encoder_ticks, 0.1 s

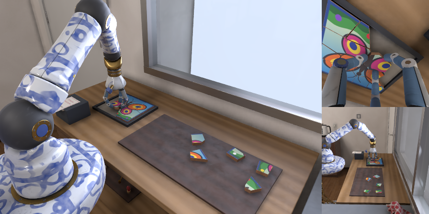R joints -15 51 26 85 -26 49 -45, 516 283 34, 0 1 -100, -7 100 1, 44, tips 0 -29 146, 26 16 147, -27 15 146. Torso joints 514. Base. Camera -54 -512 576, 64 58 -51, 67 -74 -2
1880,2630,2342,3018,1754,2608,1538,44,0,-29,146,26,16,147,-27,15,146,514,0,0,2048

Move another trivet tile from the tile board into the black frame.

1881,2631,2342,3019,1754,2607,1538,45,0,-30,146,27,16,147,-28,15,146,514,0,0,2048
